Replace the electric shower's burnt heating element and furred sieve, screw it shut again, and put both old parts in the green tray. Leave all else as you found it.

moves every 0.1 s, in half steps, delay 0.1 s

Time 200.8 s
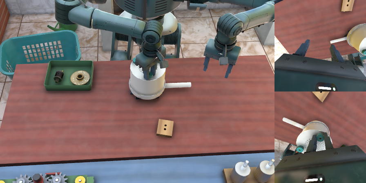C552 R515721446499600500428500430024e444661467 L577708441500600500409500542070e634668487

R500512500500488500500
hold
R500510500500500500504
hold
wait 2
R500510500500546500500e500492502
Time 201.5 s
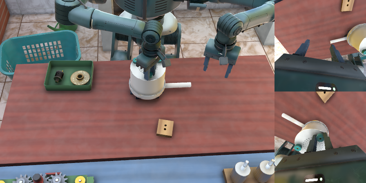C552 R515721446500600500434500425023e444661467 L577708441500600500409500542070e634668487

R498510500500594500500e503486503
R500510500500616500500e503486503
R500510500500618500500e503486503
R500510502500620500500e505482505 L500500498
R500510502500618500500e505482505
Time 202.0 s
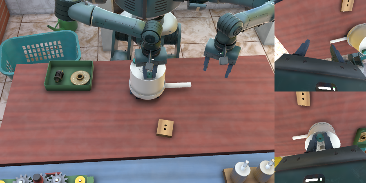C552 R515721446500600500400500508023e445657468 L577708441500600500409500542070e634668487

R500510502500618500500e505482505
R500510502500620500500e507482504
R502510501500618500500e508480506
R502510500500618500500
R502510500500620500500
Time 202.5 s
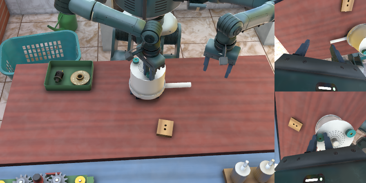C552 R515721446500600500448500585023e445652470 L577708441500600500409500542070e633668487

R502510500500620500500
R502510500500620502500e514474509
R502510500500618502500e519472510
R503510497500618502500e519472512
R501510498500618500500
